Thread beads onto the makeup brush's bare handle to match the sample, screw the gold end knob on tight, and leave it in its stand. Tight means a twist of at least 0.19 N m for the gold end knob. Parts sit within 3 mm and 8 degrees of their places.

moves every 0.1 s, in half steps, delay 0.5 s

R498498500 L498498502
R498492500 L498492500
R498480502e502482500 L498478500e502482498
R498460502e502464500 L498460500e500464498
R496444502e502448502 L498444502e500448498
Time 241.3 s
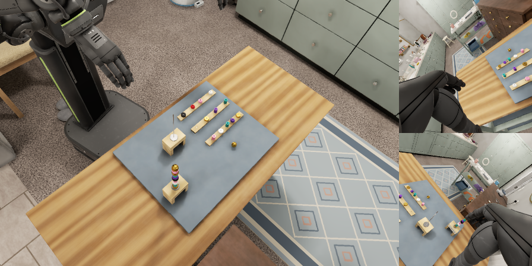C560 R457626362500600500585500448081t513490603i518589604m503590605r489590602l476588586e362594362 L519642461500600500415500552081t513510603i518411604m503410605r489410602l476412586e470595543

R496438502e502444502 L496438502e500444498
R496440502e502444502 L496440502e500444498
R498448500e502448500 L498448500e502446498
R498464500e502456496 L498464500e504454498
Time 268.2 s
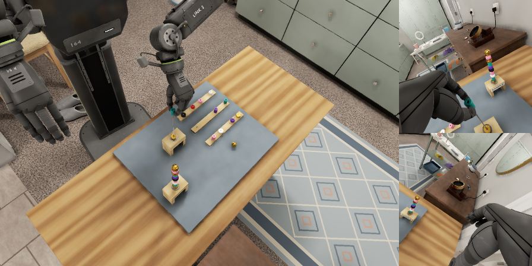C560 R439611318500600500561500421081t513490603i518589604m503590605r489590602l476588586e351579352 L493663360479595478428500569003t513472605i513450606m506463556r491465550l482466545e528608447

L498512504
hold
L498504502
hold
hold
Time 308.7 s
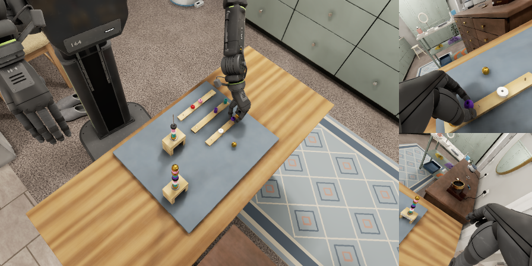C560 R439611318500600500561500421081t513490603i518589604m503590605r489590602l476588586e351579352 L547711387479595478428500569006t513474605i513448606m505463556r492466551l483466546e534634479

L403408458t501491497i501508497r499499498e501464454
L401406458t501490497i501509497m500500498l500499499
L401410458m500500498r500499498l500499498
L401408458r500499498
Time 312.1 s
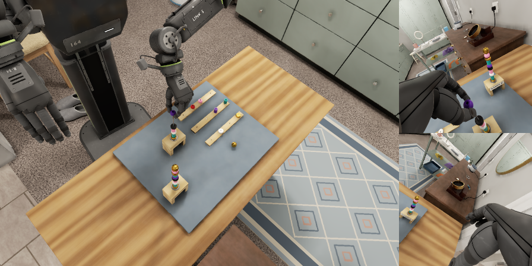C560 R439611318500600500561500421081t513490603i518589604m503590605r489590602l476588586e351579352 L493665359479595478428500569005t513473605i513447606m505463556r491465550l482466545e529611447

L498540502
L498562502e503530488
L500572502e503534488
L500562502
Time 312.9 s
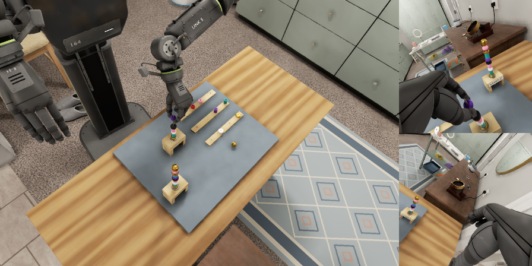C560 R439611318500600500561500421081t513490603i518589604m503590605r489590602l476588586e351579352 L493673359479595478428500569005t513473605i513447606m505463556r491465550l482466545e530615446

Lt500502500i500498500
Lt500503500i500498500
Lt500505500i500495500m500500501r500500501l500500501
Li500497500m500500502r500501503l500501502
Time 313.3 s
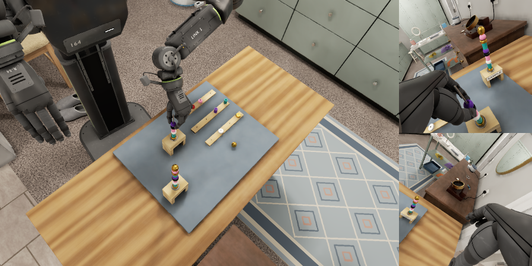C560 R439611318500600500561500421081t513490603i518589604m503590605r489590602l476588586e351579352 L493681359479595478428500569006t513473605i513447606m506463556r491465550l482466545e530619444

Lm500500505r500501504l501501502
Lm500500505r500501504l501501502
Lm500500502r500500502l501501502
Lm500500502r500500502l500500501
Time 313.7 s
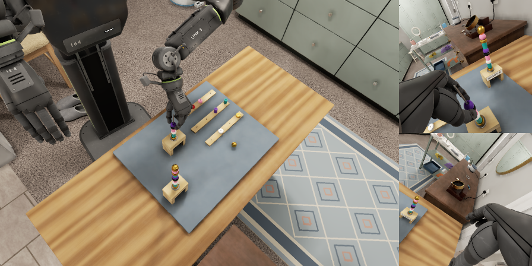C560 R439611318500600500561500421081t513490603i518589604m503590605r489590602l476588586e351579352 L493681359479595478428500569009t513476605i513445606m506463556r491465549l482466545e530620444

Ll500500501
Ll500500501
Ll500500501
hold
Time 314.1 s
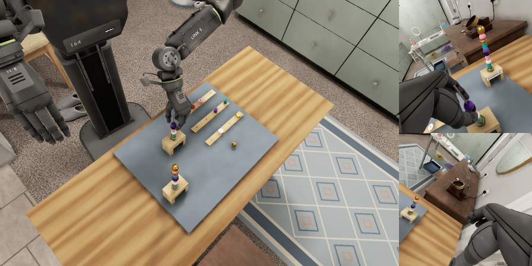C560 R439611318500600500561500421081t513490603i518589604m503590605r489590602l476588586e351579352 L493681359479595478428500569015t513480605i513442606m506463561r492466554l482468548e530620444

hold
L513496517
L528496532t500499500i500501500
L548498555
L563506572e520506593
L574522583e519514611
L576538591e514522617
L576548593
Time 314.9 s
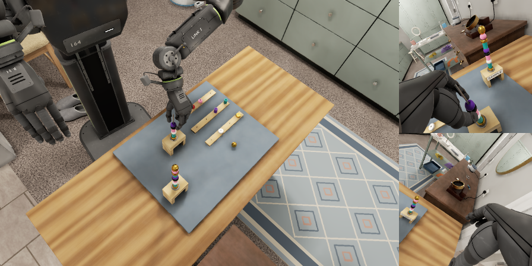C560 R439611318500600500561500421081t513490603i518589604m503590605r489590602l476588586e351579352 L494681360479595478428500569015t513480605i513442606m506464562r492466555l482468550e530620444

L576552593
L576552593
L576554593
L576552595
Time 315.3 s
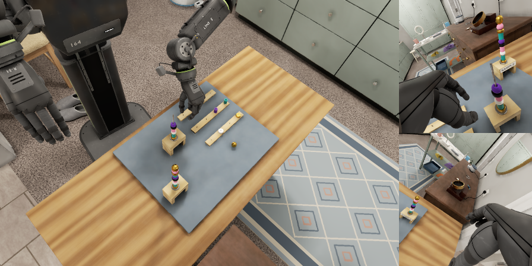C560 R439611318500600500561500421081t513490603i518589604m503590605r489590602l476588586e350579352 L504683372479595477428500569013t513479605i513442606m506464562r492466555l482468550e534621459

L576552593
L576552593
L572550588
L561542574
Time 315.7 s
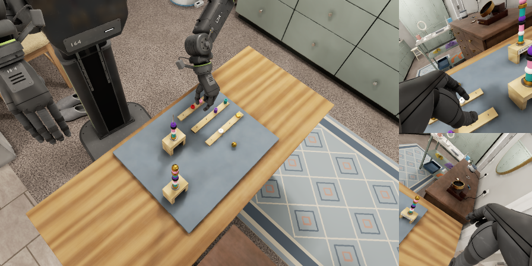C560 R439611318500600500561500421081t513490603i518589604m503590605r489590602l476588586e351579352 L517691387478595477428500569013t513479605i513442606m506464562r492466555l482468550e534626480

L546530557
L526518534
hold
hold
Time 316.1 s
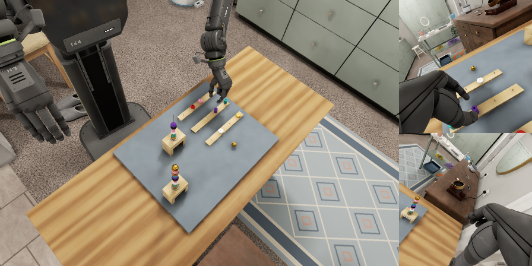C560 R439611319500600500561500421081t513490603i518589604m503590605r489590602l476588586e351579352 L531701403478595477428500569013t513479605i513442606m506464562r492466555l482468550e529631498

hold
hold
hold
L496496500
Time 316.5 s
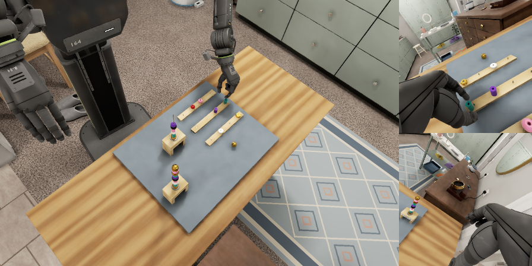C560 R439611319500600500561500421081t513490603i518589604m503590605r489590602l476588586e351579352 L538706412478595477428500569013t513479605i513442606m506464562r492466555l482468550e525633507

L496496498
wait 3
L510510493
L521520487
L525530484
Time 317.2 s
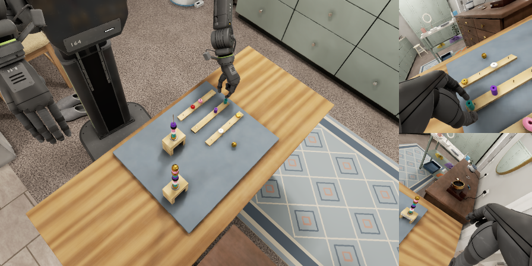C560 R439611318500600500561500421081t513490603i518589604m503590605r489590602l476588586e351579352 L538706412479595478428500569013t513479605i513442606m506464562r492466555l482468550e525633507

L519532489
L510532493
L502530498
L500520500
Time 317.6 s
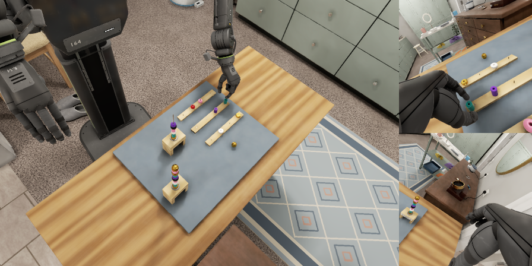C560 R439611319500600500561500421081t513490603i518589604m503590605r489590602l476588586e351579352 L539706411479595478428500569013t513479605i513442606m506464562r492466555l482468550e525633506

hold
hold
Lt500496500i500504500
Lt500494500i500507500
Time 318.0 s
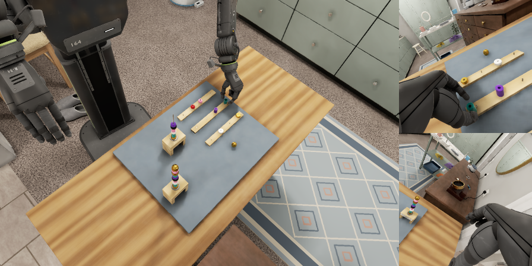C560 R439611318500600500561500421081t513490603i518589604m503590605r489590602l476588586e351579352 L542712409478595478428500569013t513479605i513442606m506464562r492466555l482468550e527633501

Lt500494500i500507500
Lt500494500i500507500
Lt500494500i501507500
Lt500496498i501505498
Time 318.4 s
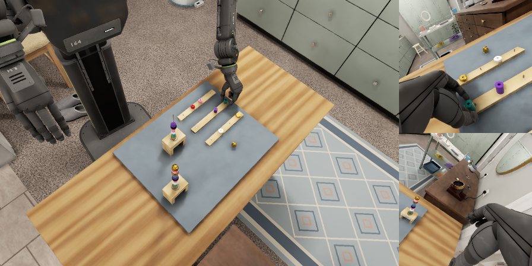C560 R439611318500600500561500421081t513490603i518589604m503590605r489590602l476588586e351579352 L542714409479595478428500569013t513479605i513442606m506464562r492466555l482468550e528634500

Lt501492497i502509496m500500499r500500498l501499499
Lt501490496i502510495m500500497l501500498
Lt501489497i501510497r500500497l501500498
Lm500500497l501500498
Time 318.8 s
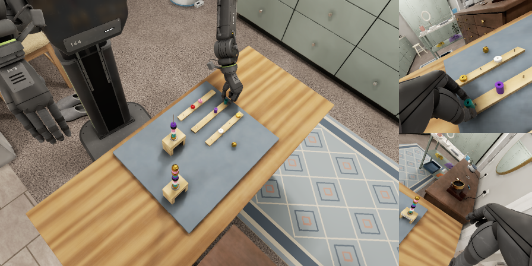C560 R439611318500600500561500421081t513490603i518589604m503590605r489590602l476588586e351579352 L542714409479595478428500569004t513473605i513449607m506464562r492466555l482468550e528634500

Lm500500497r500500498l501500498
Lr500500498l500500498
hold
Li502511496m500500497r500500498l500500498
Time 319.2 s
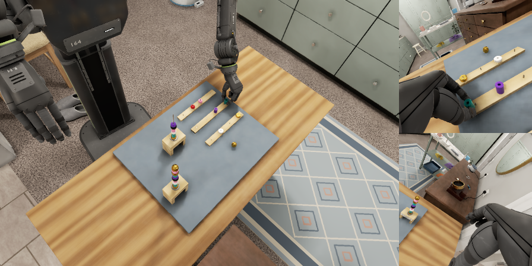C560 R439611318500600500561500421081t513490603i518589604m503590605r489590602l476588586e351579352 L543714409479595478428500569002t513472605i514451605m506463560r492466554l482467548e528634500

hold
L496490502r500500498l500499498
L496476500i502510497m500499498r500499498
L492460495
L481448483
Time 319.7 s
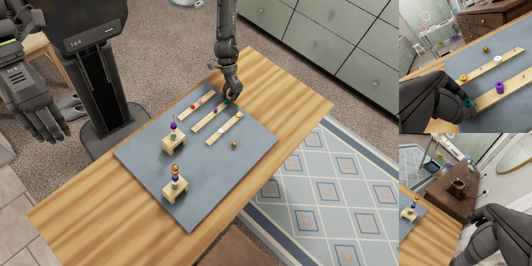C560 R439611318500600500561500421081t513490603i518589604m503590605r489590602l476588586e351579352 L542714409479595478428500569002t513472605i513451606m506463557r492466551l482467546e528634500

L466438468
L447430449
L434422434
L425420427
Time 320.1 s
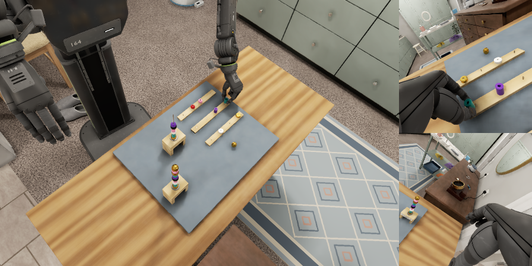C560 R439611318500600500561500421081t513490603i518589604m503590605r489590602l476588586e351579352 L542712409479595478428500569003t513472605i514451606m506463553r492466548l482466543e528634500

L423420425r500499499l500499500
L423420425
L423420427
L425418427
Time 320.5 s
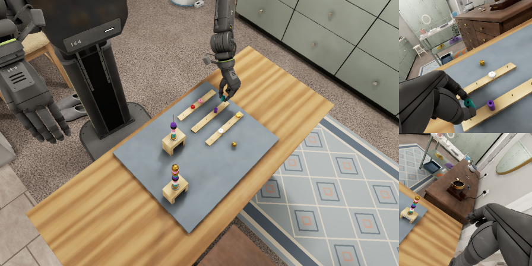C560 R439611319500600500561500421081t513490603i518589604m503590605r489590602l476588586e351579352 L537702403479595478428500569003t513472605i514451606m506462553r492466548l482466543e528632500

L423418427
L423418427e507454399
L423420427e501452396
L425420425e493438396
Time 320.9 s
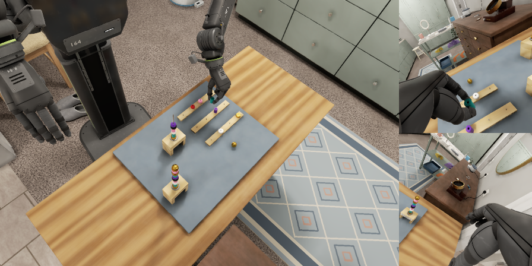C560 R439611318500600500561500421081t513490603i518589604m503590605r489590602l476588586e351579352 L526690392479595478428500569003t513472605i514451606m506462553r492465547l482466543e532630491

L427428427e485442397
L429442430e480450401
L436462440e478468411
L447484449e481482427
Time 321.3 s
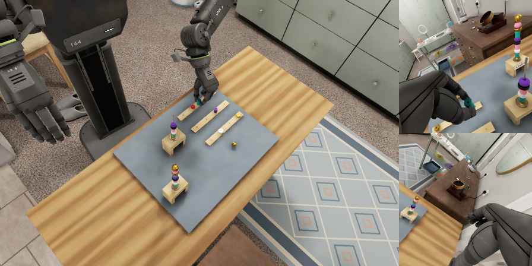C560 R439611318500600500561500421081t513490603i518589604m503590605r489590602l476588586e351579352 L511675378479595478428500569003t513472605i514451606m506462553r492465547l482465543e534624475

L462498466
L479502481
Lt502490497r499499500l500499499
hold
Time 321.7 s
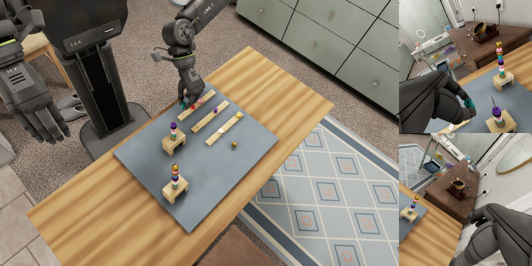C560 R439611318500600500561500421081t513490603i518589604m503590605r489590602l476588586e351579352 L499663365479595478428500569003t513472605i514451606m506462553r492465547l482465543e532614458

L500500504
hold
hold
hold
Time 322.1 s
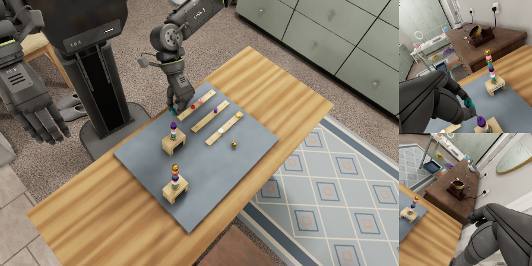C560 R439611318500600500561500421081t513490603i518589604m503590605r489590602l476588586e351579352 L493663359479595478428500569003t513472605i514451606m506462553r492465547l482465543e530612447

hold
L502500504
hold
hold
hold
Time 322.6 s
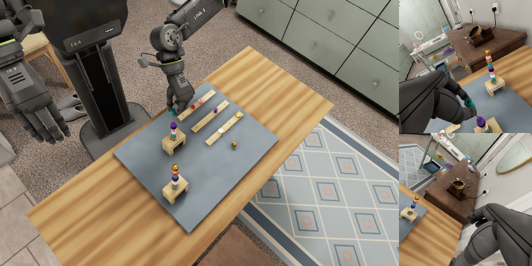C560 R439611318500600500561500421081t513490603i518589604m503590605r489590602l476588586e351579352 L493663359479595478428500569003t514472605i514451606m506462553r491464547l482464542e530612447

hold
L498500504
L496504506
L496506506
L498508504
L498508504
L498510502
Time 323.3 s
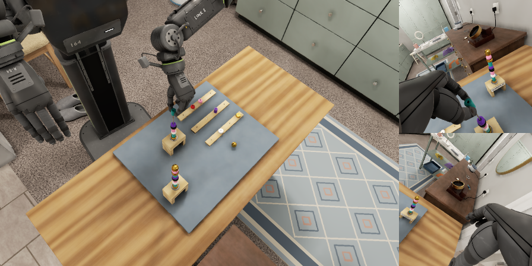C560 R439611318500600500561500421081t513490603i518589604m503590605r489590602l476588586e351579352 L494663359479595478428500569003t514472605i514451606m506462553r491464547l482464542e530612448

L498508502
hold
hold
hold
